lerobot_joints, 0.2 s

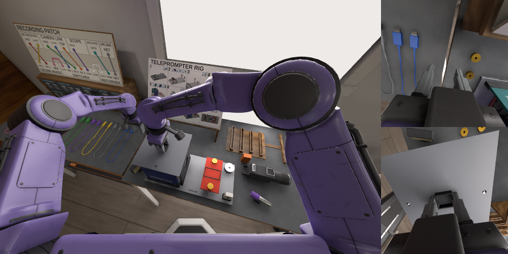R joints 131 -16 50 84 -16 -65 8, 424 113 1024, 0 1 -100, 97 -25 -1, 34. L joints 106 21 22 62 -19 -60 12, 616 301 887, 0 0 -100, -26 -97 0, 44. Torso joints 820. Base. Head 0 52. Camera 126 0 1530, 62 0 -78, 0 -100 0
{"right_j1.pos": 130.8, "right_j2.pos": -15.5, "right_j3.pos": 49.5, "right_j4.pos": 84.2, "right_j5.pos": -15.6, "right_j6.pos": -65.5, "right_j7.pos": 7.8, "right_grip.pos": 36, "left_j1.pos": 106.4, "left_j2.pos": 20.6, "left_j3.pos": 22.4, "left_j4.pos": 61.9, "left_j5.pos": -19.5, "left_j6.pos": -60.1, "left_j7.pos": 11.9, "left_grip.pos": 46, "t1.pos": 820.1, "forward.pos": 0.0, "left.pos": 0.0, "turn_left.pos": 0.0, "pan.pos": 0.0, "tilt.pos": 51.5}

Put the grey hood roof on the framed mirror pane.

{"right_j1.pos": 130.7, "right_j2.pos": -15.7, "right_j3.pos": 49.4, "right_j4.pos": 84.3, "right_j5.pos": -15.8, "right_j6.pos": -65.1, "right_j7.pos": 7.8, "right_grip.pos": 26, "left_j1.pos": 107.0, "left_j2.pos": 20.3, "left_j3.pos": 22.4, "left_j4.pos": 62.4, "left_j5.pos": -19.4, "left_j6.pos": -60.3, "left_j7.pos": 12.4, "left_grip.pos": 46, "t1.pos": 820.1, "forward.pos": 0.0, "left.pos": 0.0, "turn_left.pos": 0.0, "pan.pos": 0.0, "tilt.pos": 51.5}
